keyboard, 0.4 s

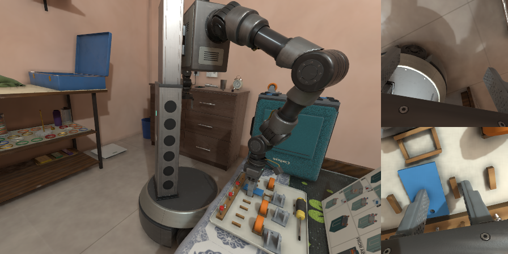R 289 451 619, 1 100 0, -59 0 -81, 43. L -27 286 1523, 0 100 -1, 95 0 32, 110. Base. Camera 959, 2 29 96, 100 -6 0

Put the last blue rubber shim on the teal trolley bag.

R> d2 f1 w2
